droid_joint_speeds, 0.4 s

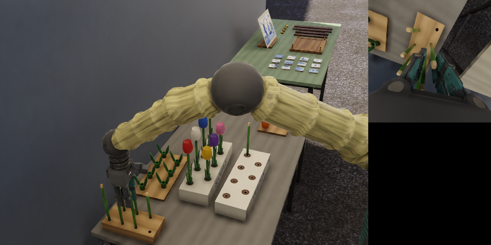R joints 126 -11 -30 87 40 -52 -19, 836 -355 172, 0 0 -100, 31 95 0, 25. Torso joints 617. Base. Camera 619 574 1043, 1 -85 -53, -100 3 -5

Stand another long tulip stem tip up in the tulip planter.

[0.00, 0.00, 0.00, 0.00, 0.00, 0.00, 0.00, 1.00, 0.001, 0.000, 0.000, 0.000]
